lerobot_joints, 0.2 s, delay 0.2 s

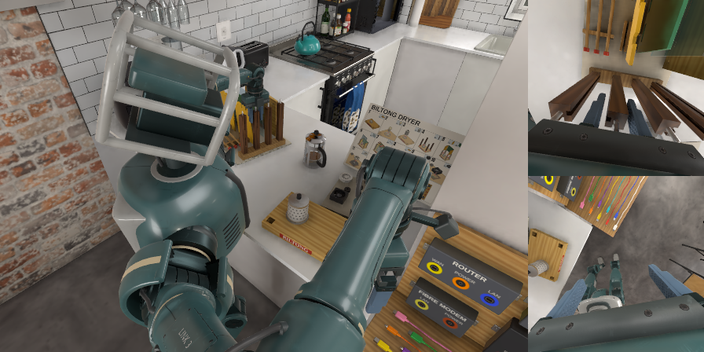R joints 150 46 -118 109 -48 96 -125, 357 -207 439, 0 0 -100, 0 -100 0, 110. L joints 94 110 -95 72 -91 89 -99, 191 725 192, 0 0 -100, 88 47 0, 37. Torso joints 488. Base. Camera 184 -497 899, 3 76 -65, 100 -4 0
{"right_j1.pos": 149.5, "right_j2.pos": 46.4, "right_j3.pos": -118.1, "right_j4.pos": 109.1, "right_j5.pos": -48.2, "right_j6.pos": 95.6, "right_j7.pos": -125.3, "right_grip.pos": 100, "left_j1.pos": 94.3, "left_j2.pos": 109.7, "left_j3.pos": -94.6, "left_j4.pos": 72.5, "left_j5.pos": -91.4, "left_j6.pos": 89.0, "left_j7.pos": -99.1, "left_grip.pos": 34, "t1.pos": 488.3, "forward.pos": 0.0, "left.pos": 0.0, "turn_left.pos": 0.0}

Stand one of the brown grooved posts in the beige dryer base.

{"right_j1.pos": 149.5, "right_j2.pos": 46.4, "right_j3.pos": -118.1, "right_j4.pos": 109.1, "right_j5.pos": -48.2, "right_j6.pos": 95.6, "right_j7.pos": -125.3, "right_grip.pos": 100, "left_j1.pos": 94.2, "left_j2.pos": 109.7, "left_j3.pos": -94.6, "left_j4.pos": 72.5, "left_j5.pos": -91.4, "left_j6.pos": 89.0, "left_j7.pos": -99.1, "left_grip.pos": 0, "t1.pos": 488.4, "forward.pos": 0.0, "left.pos": 0.0, "turn_left.pos": 0.0}
